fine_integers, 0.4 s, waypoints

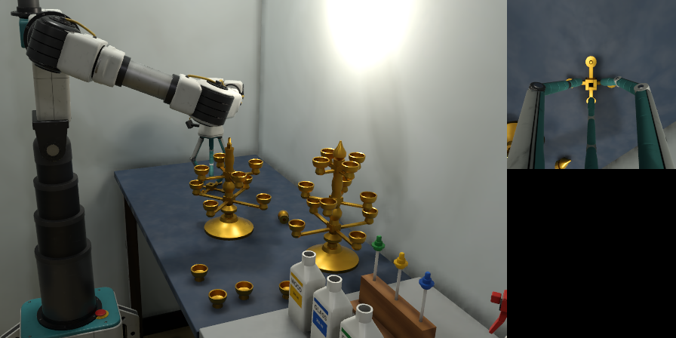R 482 42 41, 0 0 -100, 98 22 0, 43, tips 0 -28 200, 24 14 200, -24 14 200. Base. Camera -6 -1597 719, 34 87 -35, 93 -35 2
48238,4212,4144,-19659,-24472,-54,4262,0,-2795,19953,2371,1382,19982,-2424,1352,19971,0,0,0

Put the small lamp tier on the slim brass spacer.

48272,4203,2061,-19677,-24459,-64,3804,0,-2495,19953,2071,1182,19982,-2124,1252,19971,4,-8,0
